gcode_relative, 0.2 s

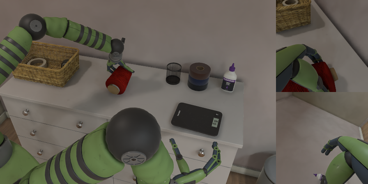R 548 -409 242, 79 59 17, 60 -80 -1, 118, tips 15 -28 141, 23 110 144, 6 110 144. L 821 235 79, 53 -17 -83, 29 -88 37, 90, tips 14 14 144, 23 -91 144, 6 -92 144. Camera 4 -708 944, 54 56 -63, 71 -70 0

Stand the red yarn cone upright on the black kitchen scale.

T1 G91 G1 X0.1 Y0.1 Z0.0
T2 G91 G1 X-9.6 Y-5.2 Z11.4 A0.8 B-7.6 C-2.4 S74.9
